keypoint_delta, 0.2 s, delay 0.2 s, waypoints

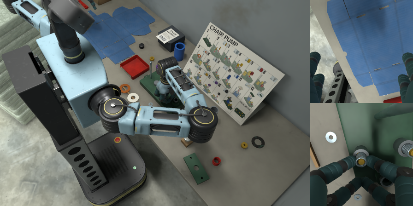R 54 929 647, 0 100 0, 89 0 46, 10, tips 19 -13 130, 19 13 130, -19 5 130, -19 -5 130. L -398 799 1163, 0 100 0, 95 0 32, 112, tips 19 66 131, 19 -66 131, -19 -66 131, -19 66 131. Base. Camera 999, 0 83 55, 100 0 0

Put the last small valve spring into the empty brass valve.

R499504499510500505492500496t500510496i500484493m500482491r500518491 L501500500 B500499500
